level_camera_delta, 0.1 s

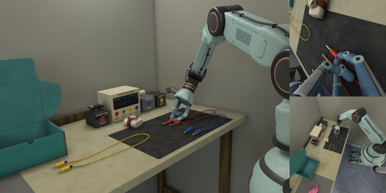R 115 375 1045, -52 77 -37, 62 64 46, 15, tips 0 28 101, 9 3 145, -9 3 145. Base. Camera 391, -1 24 97, 100 5 0

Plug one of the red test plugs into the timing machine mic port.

R500497500500500500485t500500500i493500497m507498497 B500500500
